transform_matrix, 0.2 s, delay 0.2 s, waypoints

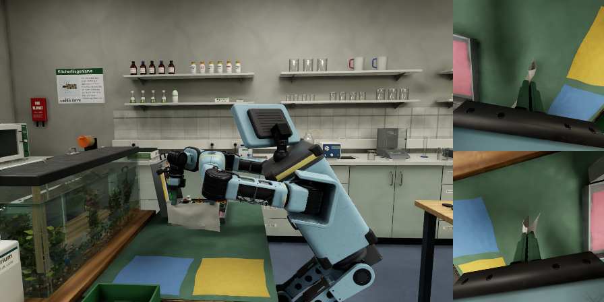R 631 1 184, 10 1 -99, 0 -100 -1, 2. L 451 0 186, 4 -1 -100, 0 100 -1, 2. Base. Camera 310 1301 579, 6 -99 -12, -100 -6 -1
right matrix: 0.995 0.005 0.103 0.631 0.004 -1.000 0.010 0.001 0.103 -0.010 -0.995 0.184; gripper: 0.002
left matrix: -0.999 -0.001 0.036 0.451 -0.001 1.000 -0.009 0.000 -0.036 -0.009 -0.999 0.186; gripper: 0.002
base: 0.000 0.000 0.000

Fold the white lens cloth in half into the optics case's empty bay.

right matrix: 0.994 0.002 0.111 0.632 0.000 -1.000 0.012 -0.002 0.111 -0.012 -0.994 0.184; gripper: 0.000
left matrix: -0.999 0.004 0.032 0.450 0.003 1.000 -0.008 -0.001 -0.032 -0.007 -0.999 0.186; gripper: 0.005
base: 0.000 -0.063 0.000
